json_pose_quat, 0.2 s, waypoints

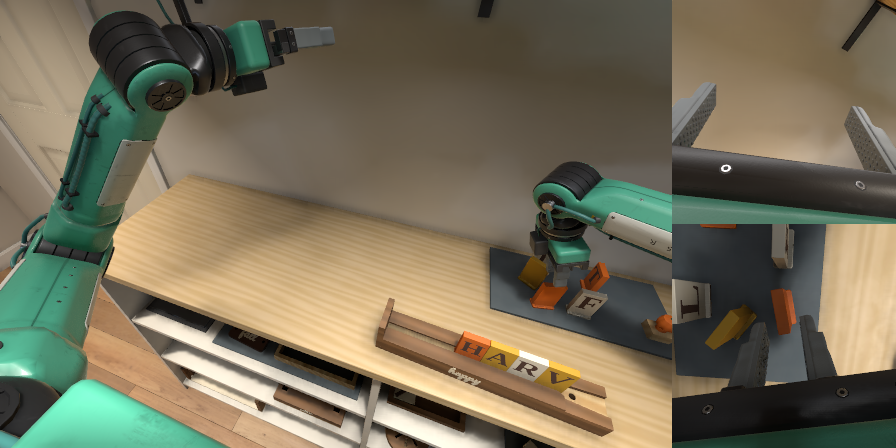R 657 -241 115, 7 -34 -94, -98 -21 0, 27. L 577 260 494, 93 -35 -7, -31 -89 32, 110. Base. Camera 134 30 592, 70 27 -66, 35 -94 0
{"right": {"position": [0.657, -0.241, 0.115], "rotation": [0.110, 0.767, -0.617, 0.137], "gripper": 0.027}, "left": {"position": [0.577, 0.260, 0.494], "rotation": [0.229, 0.732, -0.011, 0.642], "gripper": 0.110}, "base": [0.000, 0.000, 0.000]}

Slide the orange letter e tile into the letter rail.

{"right": {"position": [0.661, -0.246, 0.087]}}
